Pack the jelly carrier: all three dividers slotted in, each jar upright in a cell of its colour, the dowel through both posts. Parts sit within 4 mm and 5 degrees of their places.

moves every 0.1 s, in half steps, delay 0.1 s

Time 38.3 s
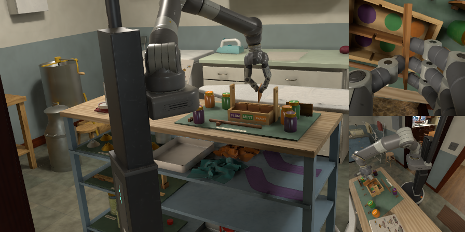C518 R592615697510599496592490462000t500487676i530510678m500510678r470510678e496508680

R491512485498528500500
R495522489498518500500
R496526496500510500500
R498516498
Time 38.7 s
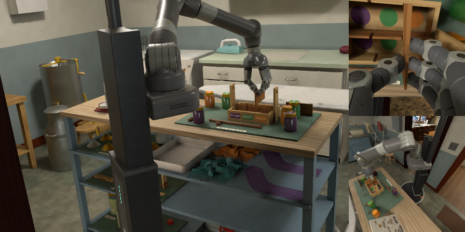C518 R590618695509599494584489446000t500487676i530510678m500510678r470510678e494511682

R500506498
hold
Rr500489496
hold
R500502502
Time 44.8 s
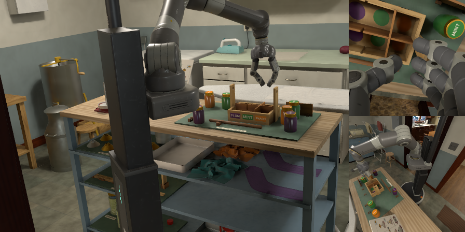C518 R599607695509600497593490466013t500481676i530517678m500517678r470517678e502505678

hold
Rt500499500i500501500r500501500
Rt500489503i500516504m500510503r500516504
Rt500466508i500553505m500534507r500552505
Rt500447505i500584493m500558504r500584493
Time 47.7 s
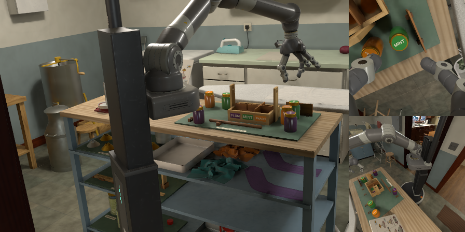C518 R633602695509599505587490548056t500451676i530625657m500530678r470624657e534508665

R542500498500470500500t500512500m500490500
R544500499500468500500t500512500m500494500
R544500501502468500500t500513500m500496500
R542502498502470500500t500513500
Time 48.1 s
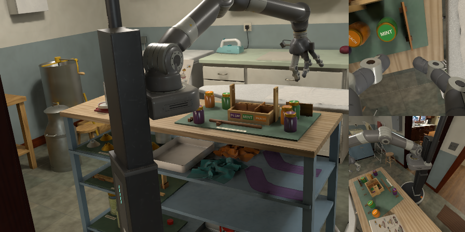C518 R643602695507599507571490570030t500465676i530625657m500519678r470624657e546514659

R540520498502472498500t500513500
R536542500500474498500t500504499m500494498
R524566500500482500500t500512495i500497503m500480491r500495504
R512580499t500503499i500500499m500499499r500500499
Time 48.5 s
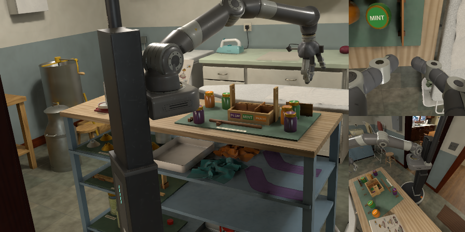C518 R650609695506599508557490581017t500475676i530625657m500515677r470624657e554522656

R502580500t500510497i500498502m500491496r500497503
R500568502t500499502i500502498m500512505r500503497e501530510
R500550500t500500501i500501500m500502501r500501499e499524510
R500534500t500498502i500501499m500510504r500501499
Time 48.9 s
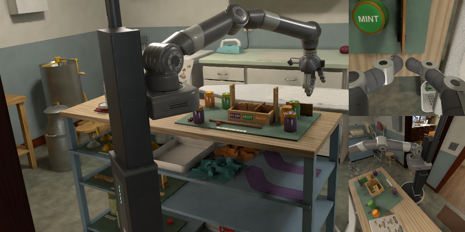C518 R651626695506599509556490582008t500481675i530624658m500512676r470622660e557532657

R500514498i500501499
Rr500503497
Rr500504496
Rr500504496
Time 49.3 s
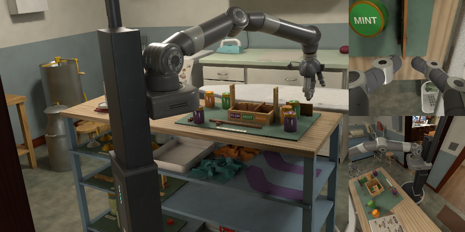C518 R651628695506599509556489582014t500480676i530624657m500517678r470620661e557533657

R500502500
R500514500
R500528500
R500538500
R500540500
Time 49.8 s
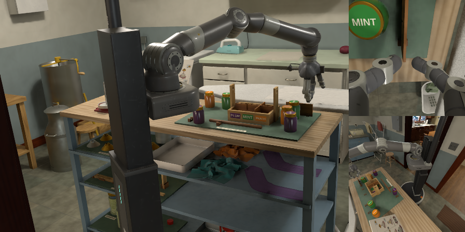C518 R651632695506599509556489582014t500480676i530625657m500517678r470621660e558536657

R498536500
R500526500
R500514500
hold
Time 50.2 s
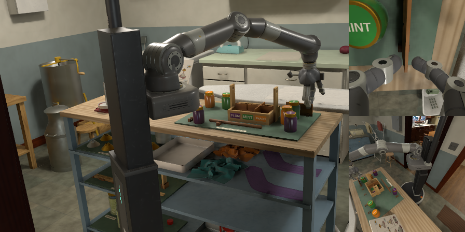C518 R651639695506599509556489582014t500480676i530625657m500517678r470621660e559539657

hold
Rt500504500m500495500r500503497
hold
Rt500505500m500494500
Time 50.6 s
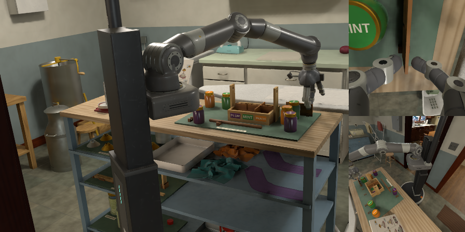C518 R651639695506599509556489582009t500482676i530625657m500515678r470621660e559539657

Rt500505500m500494500
Rt500504500m500494500
Rt500505500
Rt500506497i500498502m500489494r500503497
Rt500514493i500494505m500477487r500499500
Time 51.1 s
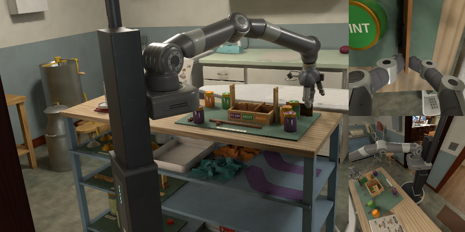C518 R651639695506599509556489582002t500486676i530625657m500511679r470620661e559539657

R500498500t500519489i500493506m500469481r500496504
R500488500t500519490i500492506m500470483r500494505
R500474500i500492506m500470483r500494504
R500460500i500492506r500494504
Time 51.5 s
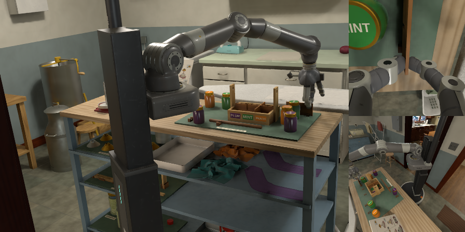C518 R651638695506599509556489582000t500487675i530618663m500509678r470615665e559538657

R500454500i500492505r500495504
R500460500i500492505r500493504
R498474500i500492505
R500488500500498500500i500492505
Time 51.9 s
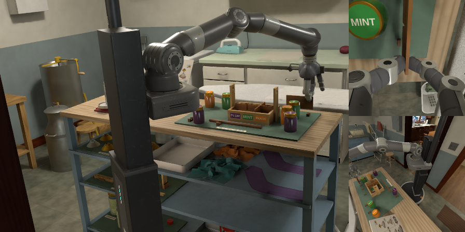C518 R651629695506599509556489582000t500487675i530607670m500509678r470606671e557532657

Ri500492504r500495502
R500500498i500495502r500495503
Ri500497501r500494503
R500496500i500496502r500495502
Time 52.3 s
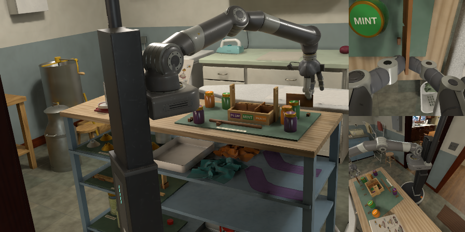C518 R651628695506599509556489582000t500487675i530598675m500509678r470600674e557532657

R500480500
R498460500500502500500
R494432501500504500500r500499501
R486412501500508500500
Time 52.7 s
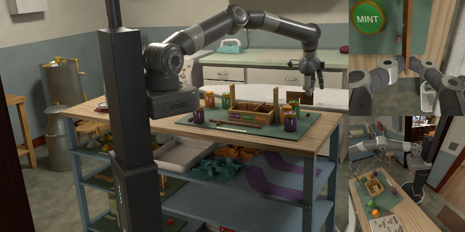C518 R651622695506599509556489582000t500487675i530595676m500509678r470596676e556527657

R476404500500514500500e463440510
R462406500500520502500
R447420503500528502500
R439438502500534500500
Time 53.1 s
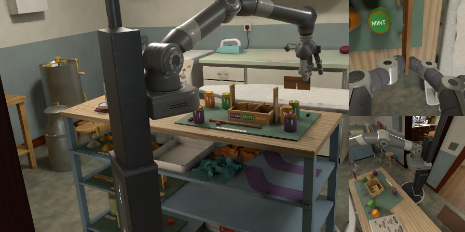C518 R644602695507599509566488574000t500487675i530595677m500509678r470595677e545512659

R435460503500536500500
R433478503498538502500
R436492501498538502500
R436498501498536502500
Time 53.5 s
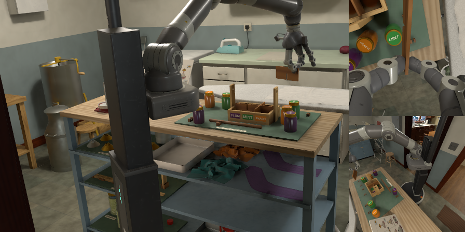C518 R632594695510599507582488556000t500487675i530595677m500509678r470595677e534503662

R436500501500536502500e435482524
R438500502500536500500e435484522
R441500504500532500500e442484516
R445500502498530500500
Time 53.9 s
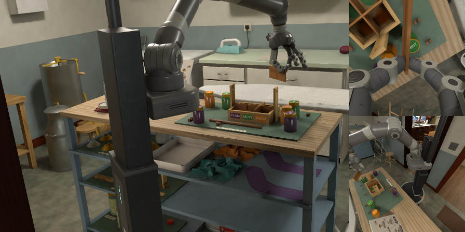C518 R617594696512599504595488528000t500487675i530595677m500509678r470595677e516497667

R450500501498528502500
R449500503500528502500
R445500502500530500500
R439500502500534500500
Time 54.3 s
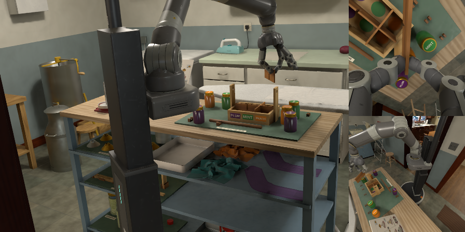C518 R605594696512599502599488506000t500487675i530595677m500509678r470595677e505494669

R436500501500536500500
R436502501498536502500
R438506502498536502500e440510516
R438514502500536500500e438514516
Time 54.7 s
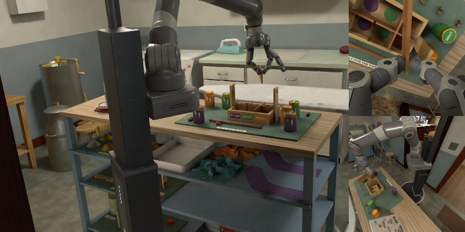C518 R591594696512599498597488479000t500487675i530595677m500509678r470595677e491494672

R435528503500536500500e440518516
R437542504500534502500e448526521
R446564500498530502500
R458582502498524500500
